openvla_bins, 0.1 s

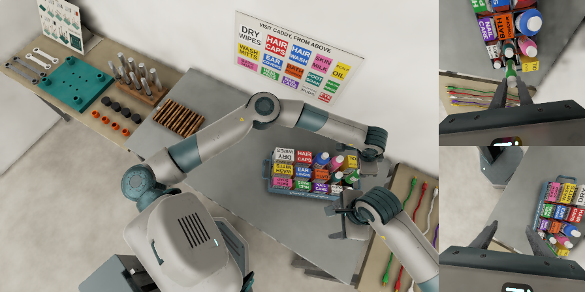R 372 249 780, 3 43 90, 14 -89 43, 80. L 554 97 925, 37 44 82, 14 -90 42, 25. Base. Camera 1890, -3 -43 -90

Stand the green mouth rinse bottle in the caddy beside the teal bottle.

128 128 128 128 128 128 159 128 128 128 128 128 128 44 128 128 128
